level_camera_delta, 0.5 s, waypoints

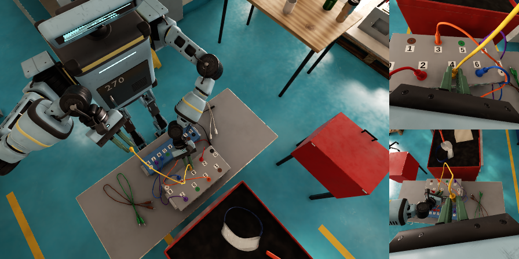R -209 655 212, 50 78 -38, -59 -2 -81, 11. L -7 1003 223, 32 67 -67, -90 0 -43, 11. Base. Camera 1149, 1 92 39, 100 -2 0

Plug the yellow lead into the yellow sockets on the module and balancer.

R527443514482507478489 L499505501502500501489 B500500500
